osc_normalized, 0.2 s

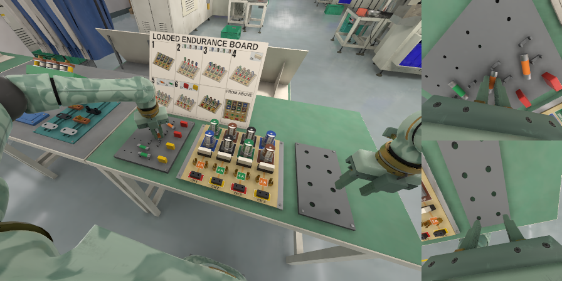R 418 -284 103, 0 0 -100, 0 -100 0, 49. L 495 356 19, -1 0 -100, 59 -81 0, 13. Base. Head 17 50. Camera 146 23 495, 62 19 -76, 29 -96 0

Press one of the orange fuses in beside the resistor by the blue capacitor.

[0.000, 0.000, 0.000, 0.000, 0.000, 0.000, 0.11, 0.001, 0.002, 0.056, 0.000, 0.003, -0.013, 1.00, 0.000, 0.000, 0.000, 0.000, 0.000]
